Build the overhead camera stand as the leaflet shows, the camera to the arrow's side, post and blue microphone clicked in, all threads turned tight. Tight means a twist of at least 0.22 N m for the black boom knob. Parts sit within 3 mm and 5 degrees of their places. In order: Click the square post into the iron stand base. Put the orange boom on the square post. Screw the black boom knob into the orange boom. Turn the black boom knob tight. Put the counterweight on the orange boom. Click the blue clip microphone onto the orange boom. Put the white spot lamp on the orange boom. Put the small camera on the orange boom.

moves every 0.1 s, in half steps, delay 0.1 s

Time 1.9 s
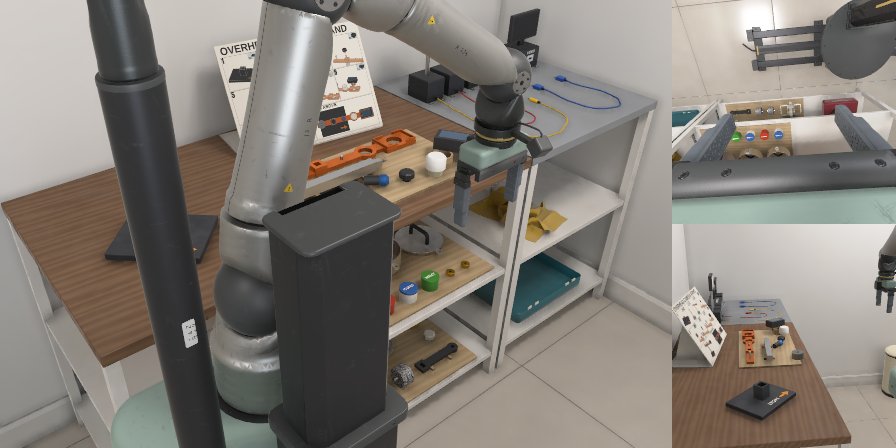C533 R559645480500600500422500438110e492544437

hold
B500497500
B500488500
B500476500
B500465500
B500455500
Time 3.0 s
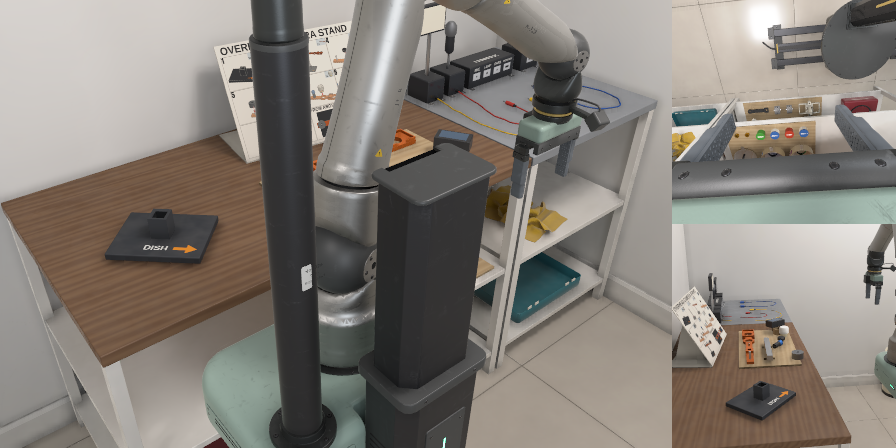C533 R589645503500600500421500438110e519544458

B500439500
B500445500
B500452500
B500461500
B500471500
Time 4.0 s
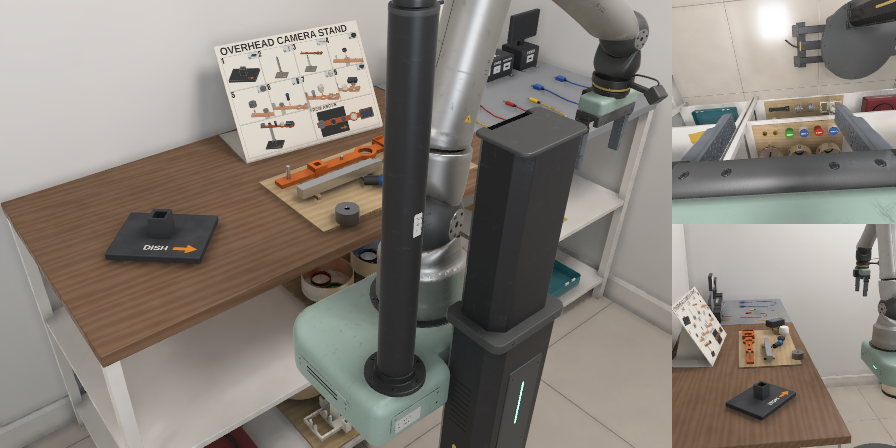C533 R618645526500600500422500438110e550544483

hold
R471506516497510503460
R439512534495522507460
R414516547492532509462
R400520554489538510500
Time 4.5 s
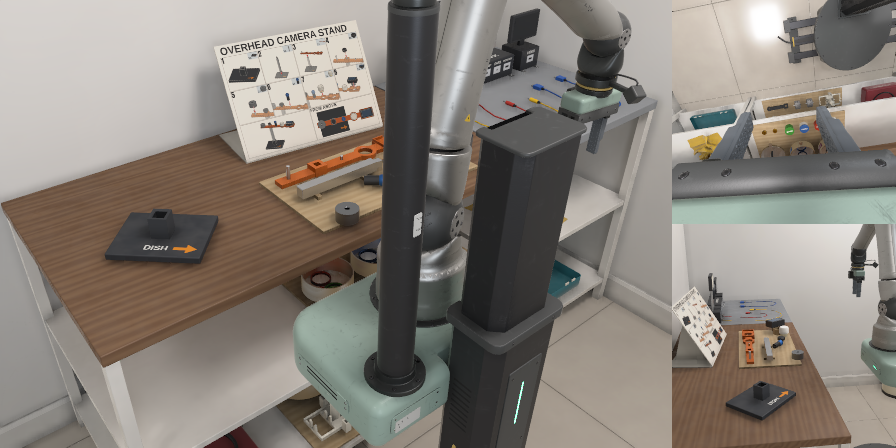C533 R606647532496600497413494451062e548544485

R391522559487540510500
R391522559487540510500
R392520557487540510500
R391520559485540509500
R391520559483540508500
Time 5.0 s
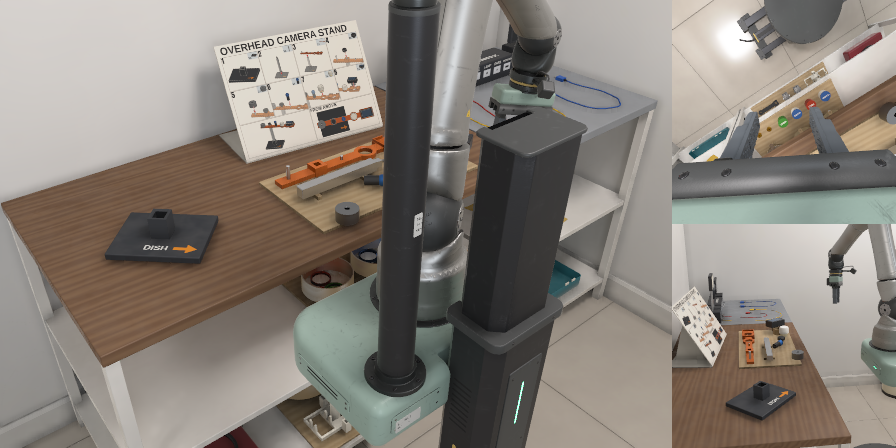C533 R576653548484598487402483488055e543545493

R393522560483538508500
R394522558484538506500
R391520559482538505500
R391520559481538505500
R394520558481538505500
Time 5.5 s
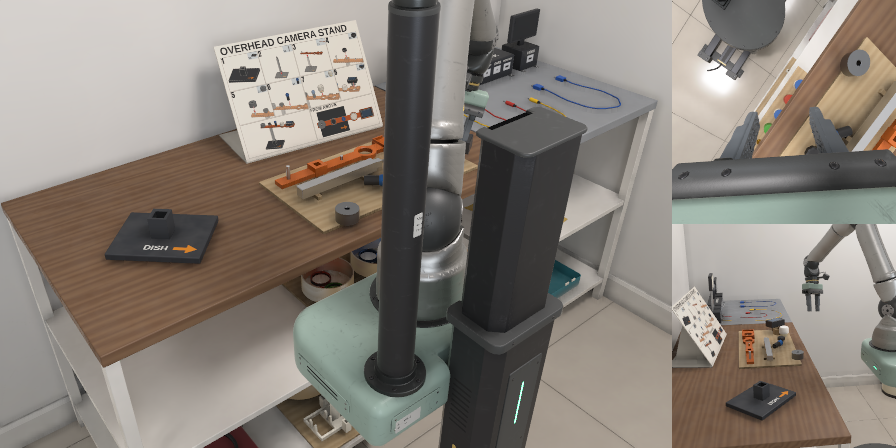C533 R549658563474594479405479523055e539550505

R392520557481538505500
R391520559479538504500
R393520560477536503500
R393520560477536503500
R391522559476536500500
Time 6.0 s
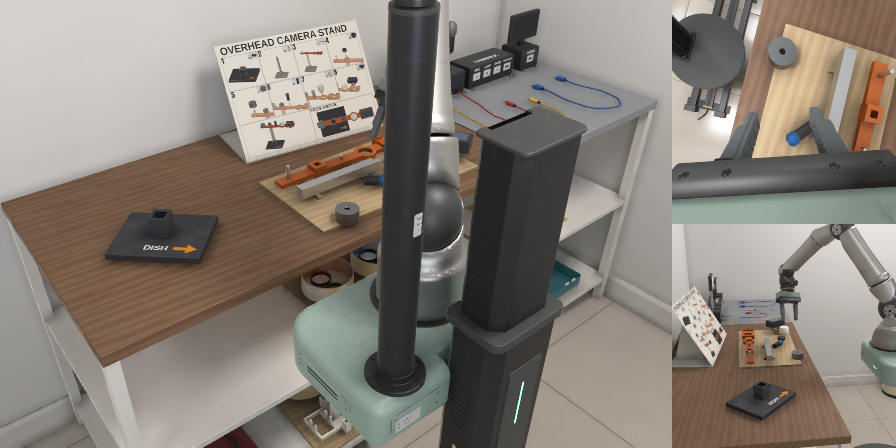C533 R520664579463588471420486558055e531559521

R394522556476534500500
R407530547480528500500
R426540535485522500500
R453548517491514500500
R479550502
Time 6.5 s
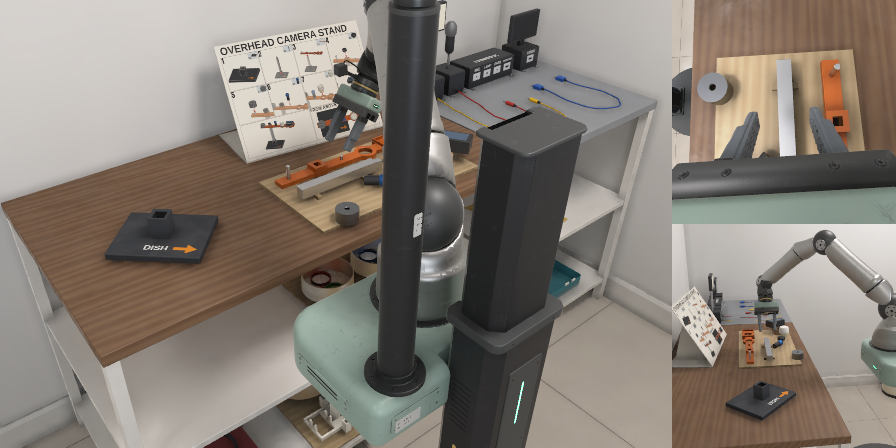C533 R494674591455582464438500579055e520576537

R495532496
R499512497
hold
hold
R495526491500500500490
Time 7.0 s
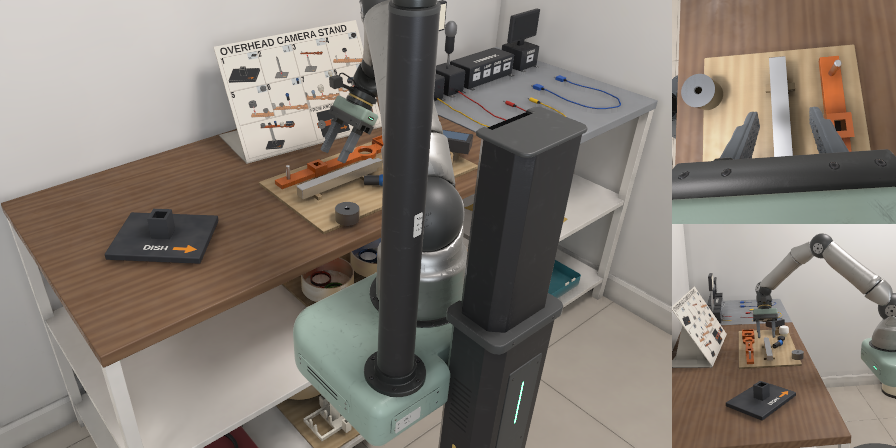C533 R493678591455582465439500579055e520577538

R490552483
R488564482
R489562484
R490550489
R492536492
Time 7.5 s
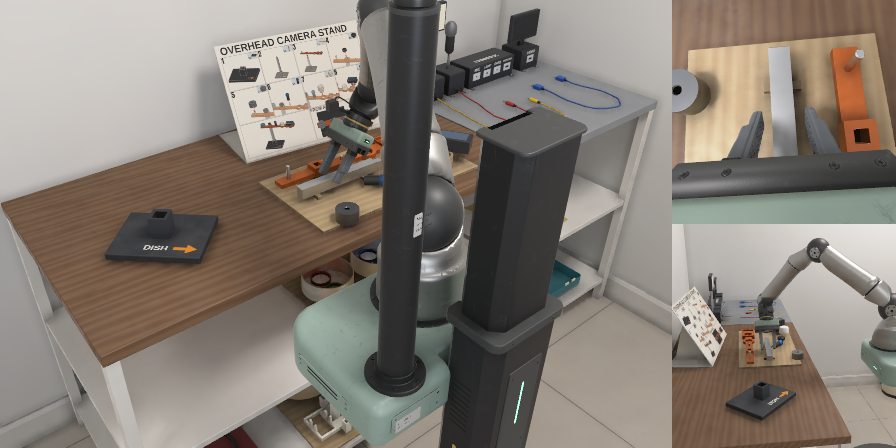C533 R491692587455582465439500579045e518582541

R496518498
hold
R500500500
hold
R500500500500500500460
R500500500500500500460
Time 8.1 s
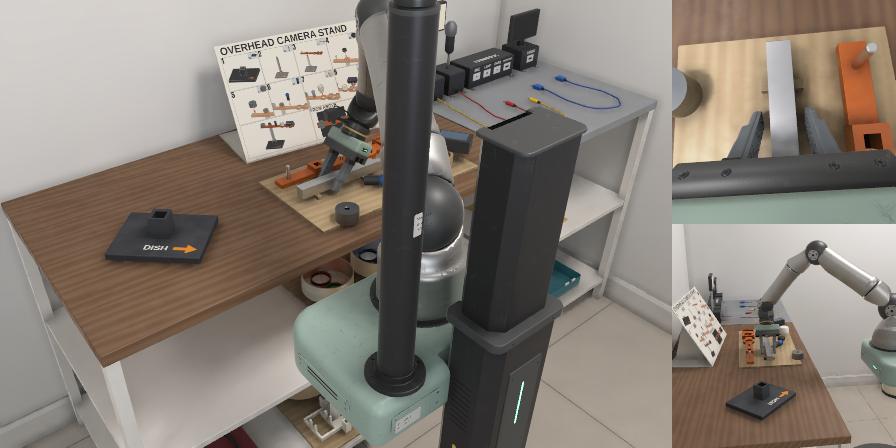C533 R490696586455582465439500579045e518584542

R500500500500500500460
hold
R500494500
R500468500
R495438496503500499500
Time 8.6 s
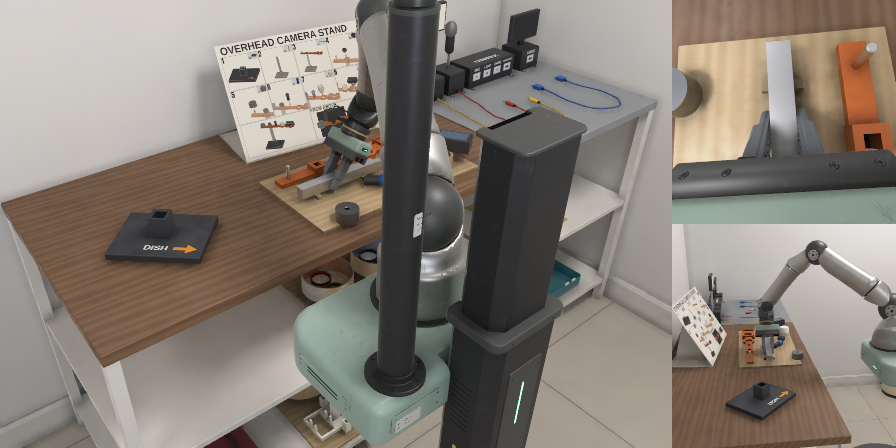C533 R490695586455582465439500579025e518582541

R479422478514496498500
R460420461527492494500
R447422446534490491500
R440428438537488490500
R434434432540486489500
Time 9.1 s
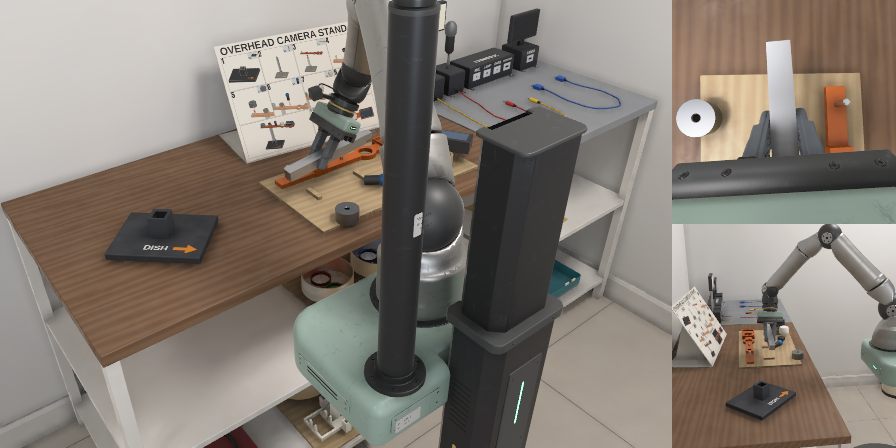C533 R480674577460590481434486574025e514559518

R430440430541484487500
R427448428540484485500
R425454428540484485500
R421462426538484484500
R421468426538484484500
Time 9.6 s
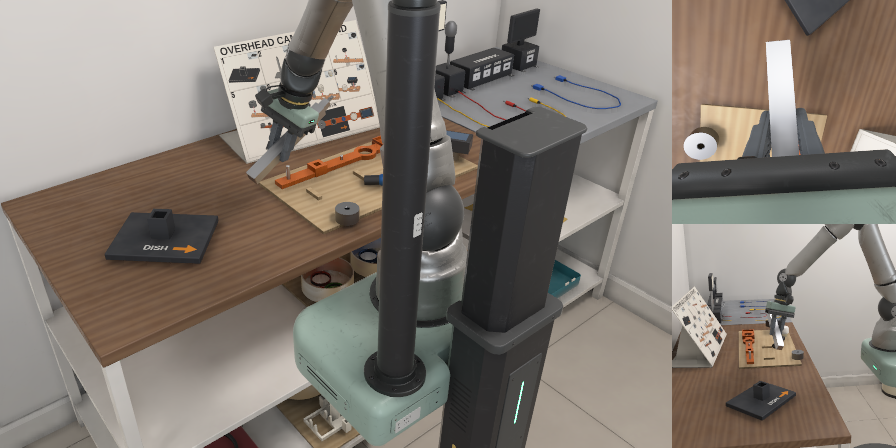C533 R463661559472595509423472557025e512547493

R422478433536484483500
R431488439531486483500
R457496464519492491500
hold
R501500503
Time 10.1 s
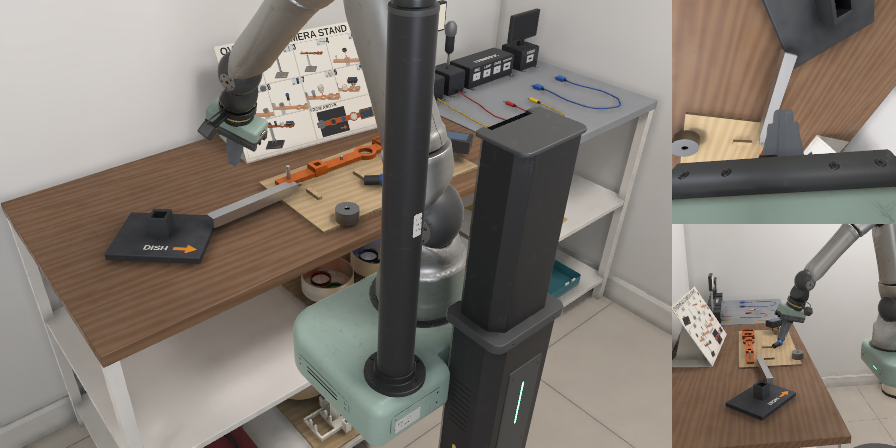C533 R444656543482592534412469537000e507544476

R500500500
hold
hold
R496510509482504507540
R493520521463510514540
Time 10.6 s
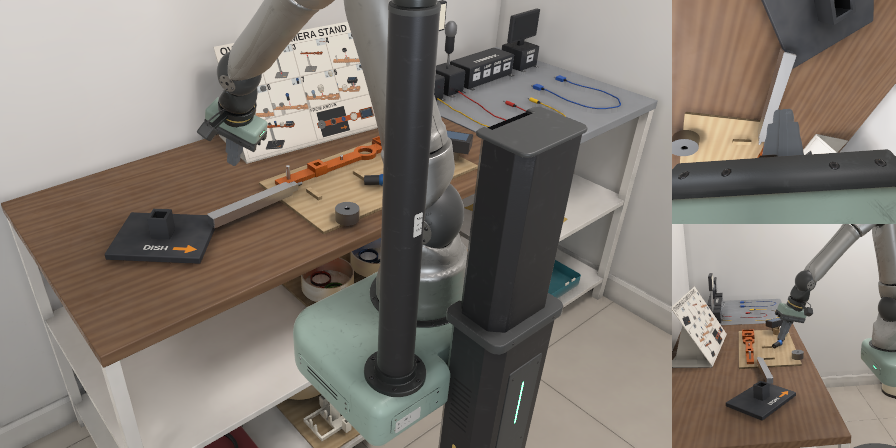C533 R444656543481593532413469538000e507544478

R499524541451514518540
R504522550445516522525
R509528559438516523500
R514538563432516520500
R511550555433514519500
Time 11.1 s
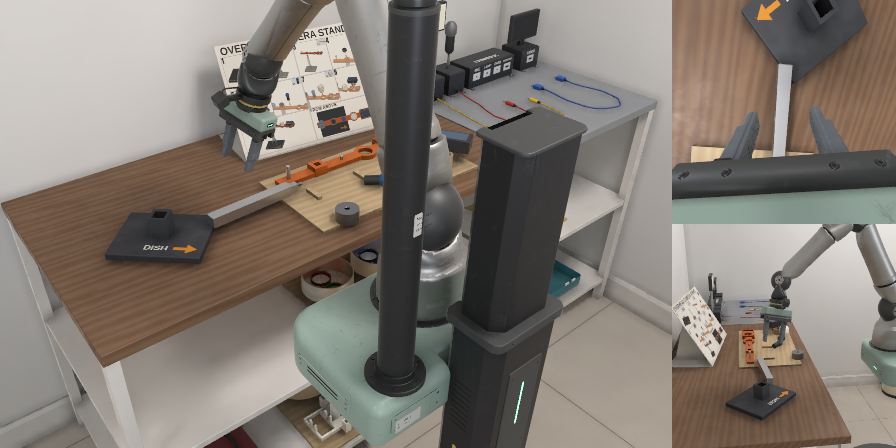C533 R445662553468595493423478561055e504551498

R505562539441510515500
R498566519460506511500
R491564500482502505500
R492542492
R497518497
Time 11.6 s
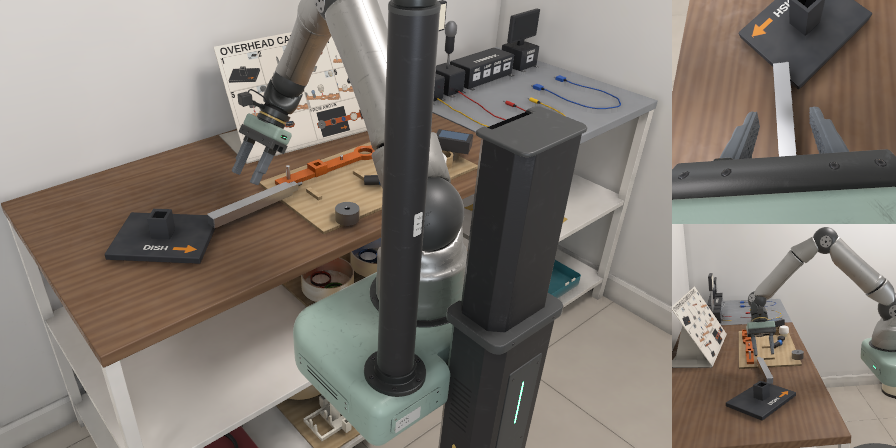C533 R445678562456579457430500571055e501571526

hold
R500500500
R500500500500500500490
R497514497501500498500
R492538492504500495500
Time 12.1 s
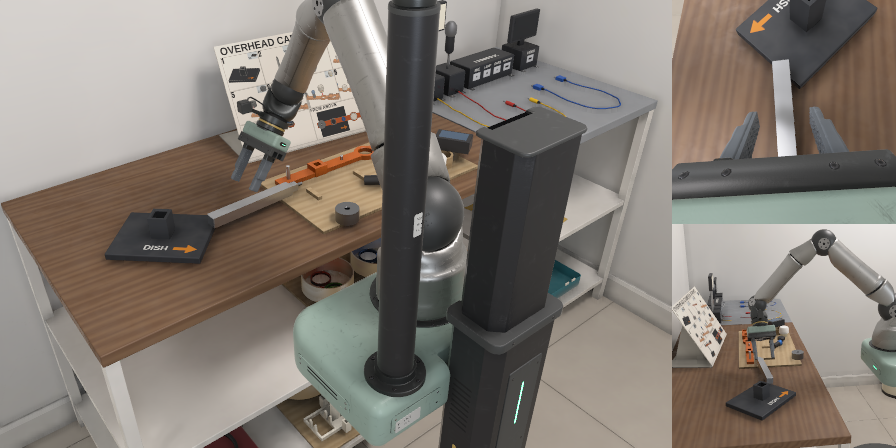C533 R445680561456579457430500571054e500572527

R490554489504500495500
R490556489503500497500
R491550492
R494538493
R497522497
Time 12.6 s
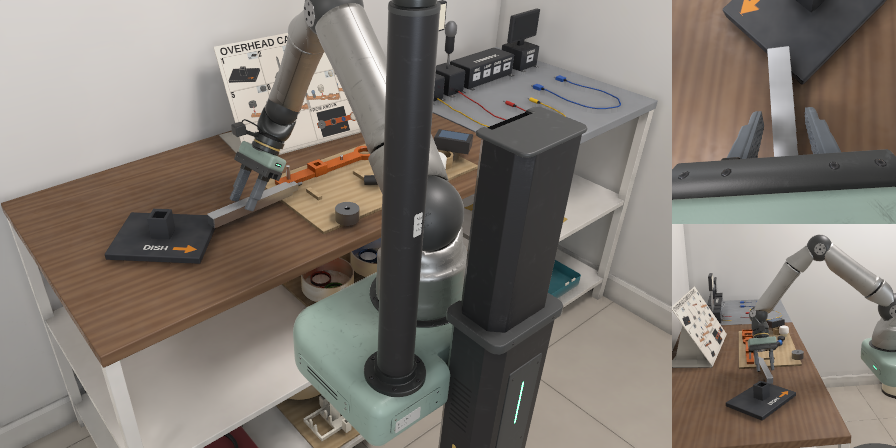C533 R443693559459582459430500571045e496577530

hold
hold
R500500500501500498460
R500500500501500498460
R500500500500500500460
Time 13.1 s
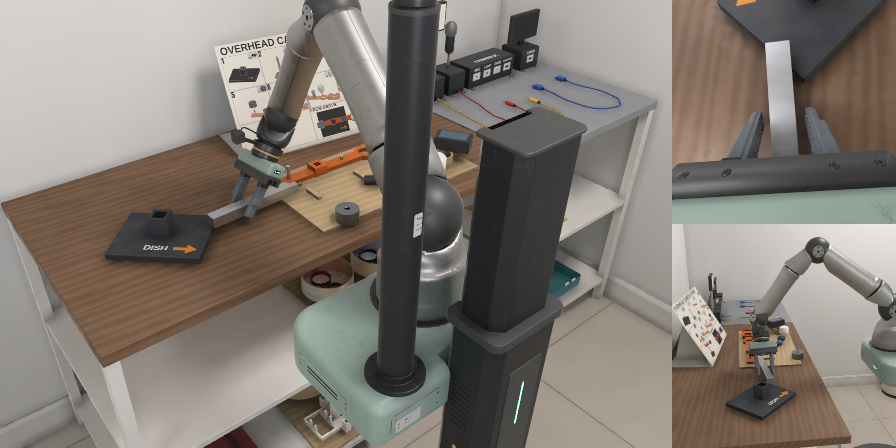C533 R442696558459582460430500571041e495579531

hold
hold
R500482500
R500452500
R489428495512498499500
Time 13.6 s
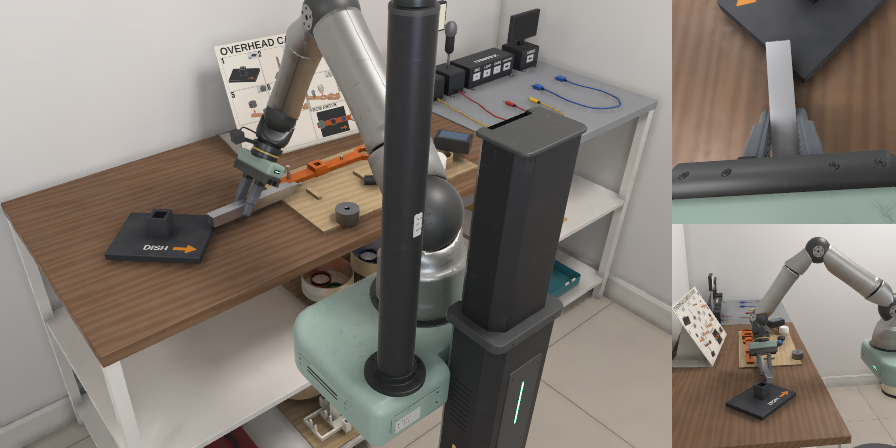C533 R442695558459582460430500571025e496578530

R470414489528494495500
R452412481543490491500
R442418479552488486500
R431428474552488486500
R421434472550486485500
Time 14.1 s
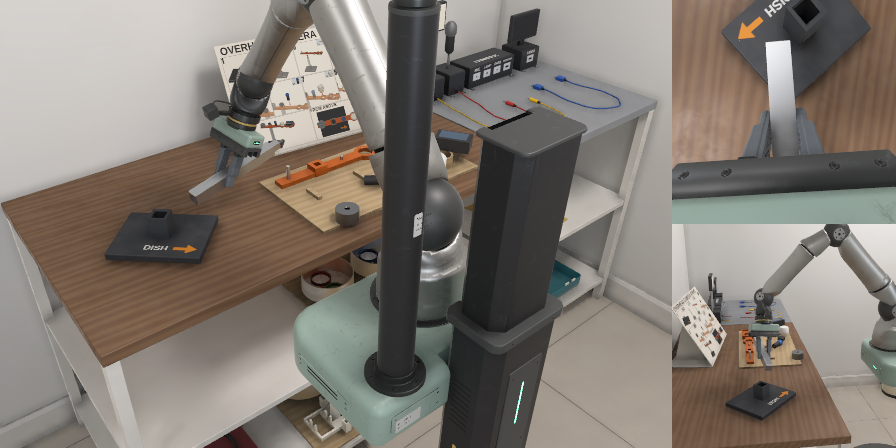C533 R433673555466593483425485564025e494561509

R415442469547486483500
R407450468542486484500
R407466468542486484500
R407482468546484481500
R417500470549482478500
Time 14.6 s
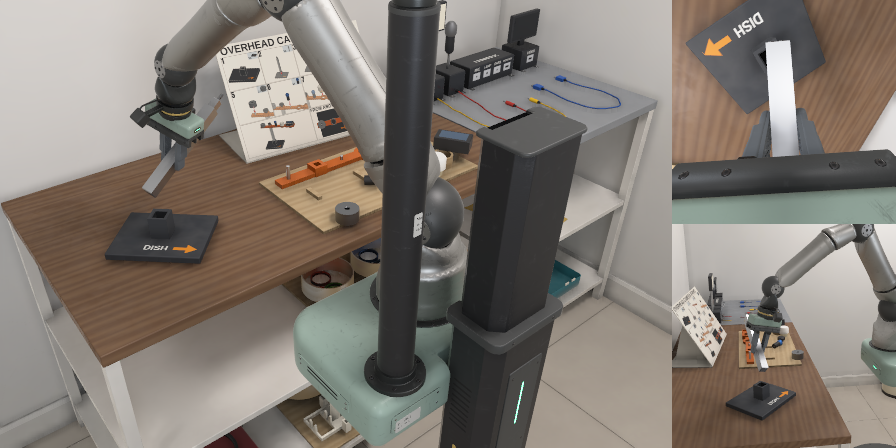C533 R407658545482595524413473542025e478559480

R434522475548482475500
R452532481543484477500
R466530487535488480500
R481520494521494487500
R494508499509498495500
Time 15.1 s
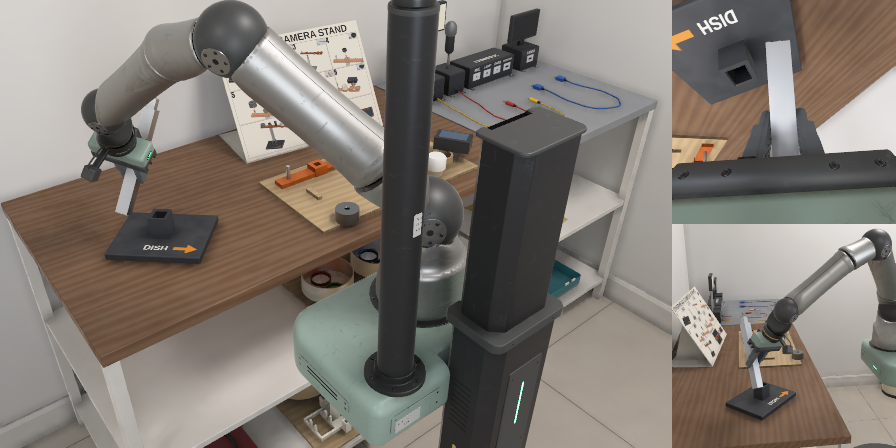C533 R393664540494583556404479519025e461571462

hold
R501500498
hold
hold
R516492503513496490500
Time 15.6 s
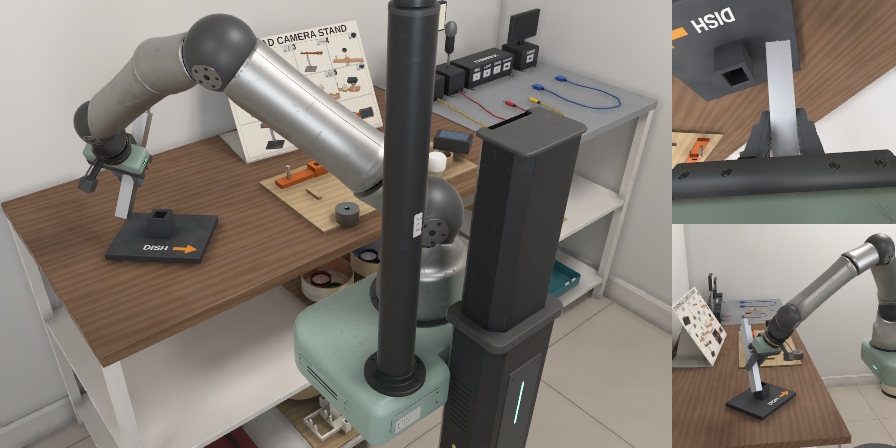C533 R392665540494582558404480519025e461572462

R531484503528492482500
R541480501537490475500
R545478502539492471500
R537486501533494475500
R526498501524496484500
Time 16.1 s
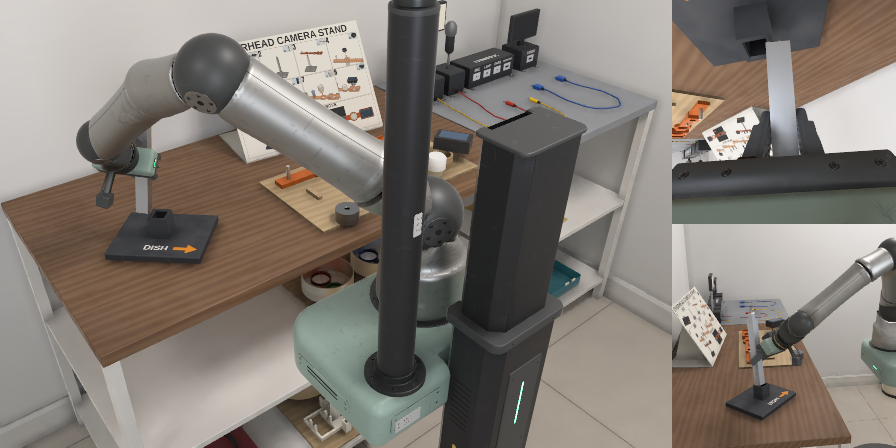C533 R402660540503563577400495508025e459576445

R514514502512498492500
R504524502
R502526501
R501520498
R501510498
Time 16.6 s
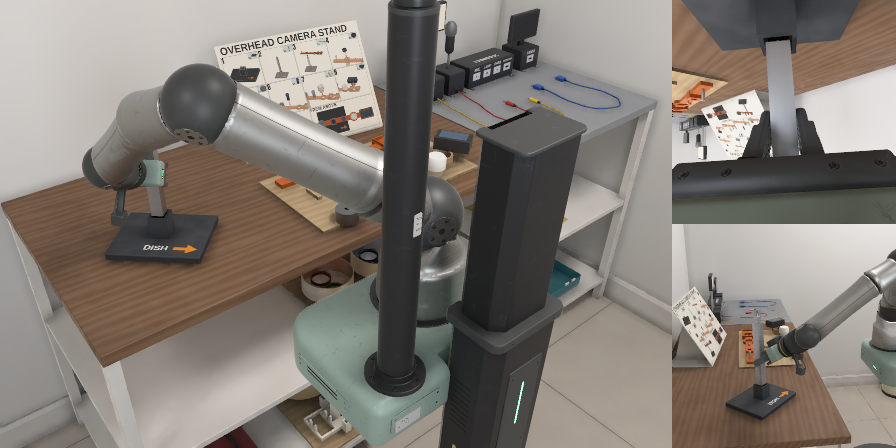C533 R404665541505557582400500507025e456581441

hold
hold
hold
R500516500
R500534500
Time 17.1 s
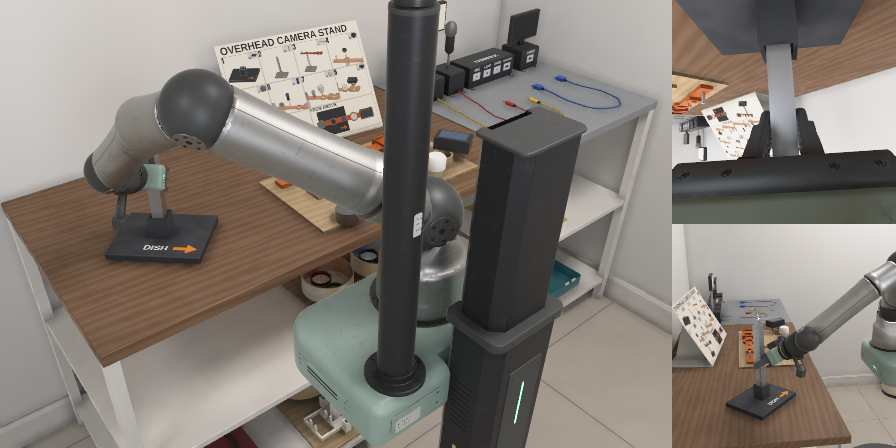C533 R404666541505557582400500507025e456582441

R500542500501500498500
R500538500
R501538503
R501532503
R501528507
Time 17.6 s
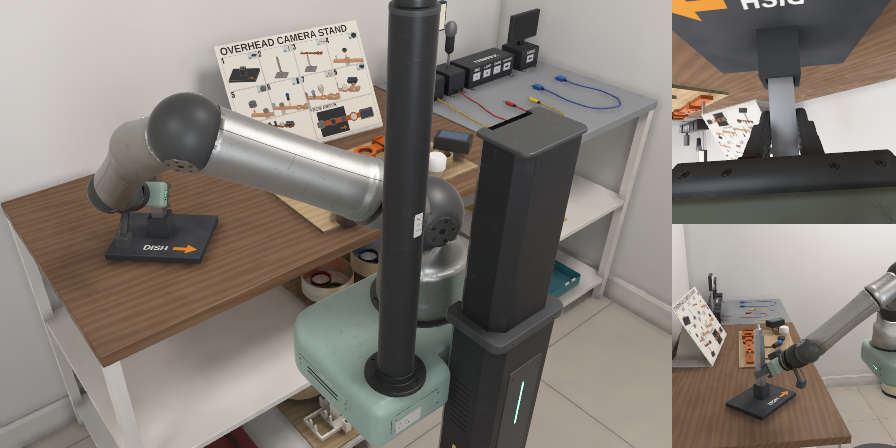C533 R404675540506555583400500507025e452589439

R502524510
R502520510
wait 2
R501508503
R501498498
R501494498
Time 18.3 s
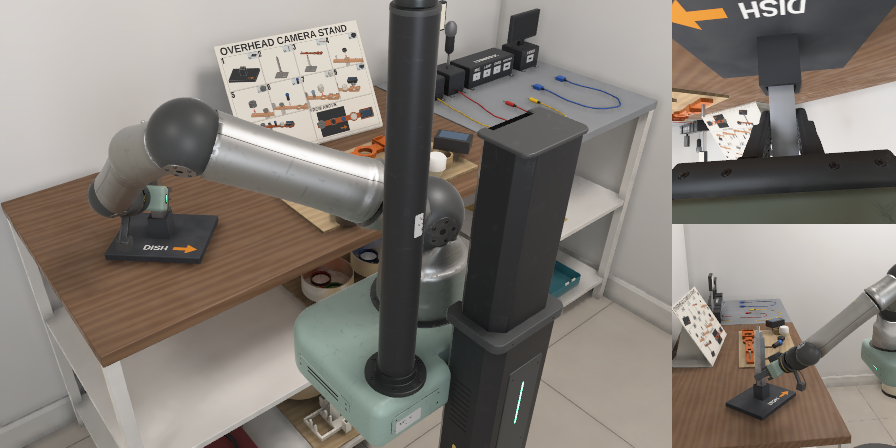C533 R404677540506555583400500507025e451591439

hold
hold
R501496498497500501514
hold
hold
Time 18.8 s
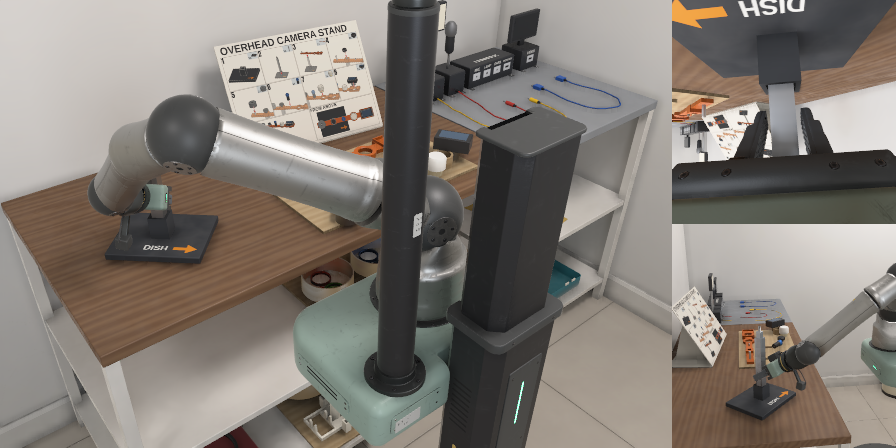C533 R404676540506556582400500507039e452589439

hold
hold
hold
hold
hold
